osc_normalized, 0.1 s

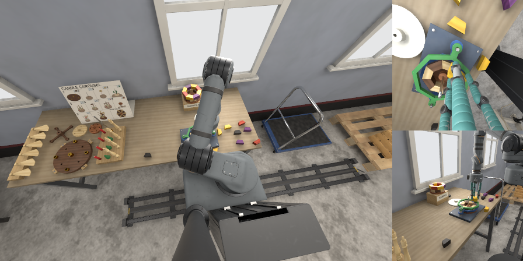R 391 13 114, 0 0 -100, -38 -92 0, 40. Base. Camera 3 159 940, 46 -7 -89, -16 -99 0

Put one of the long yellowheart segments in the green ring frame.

[0.000, 0.002, -0.013, 0.000, 0.000, 0.000, 0.51, 0.000, 0.000, 0.000]
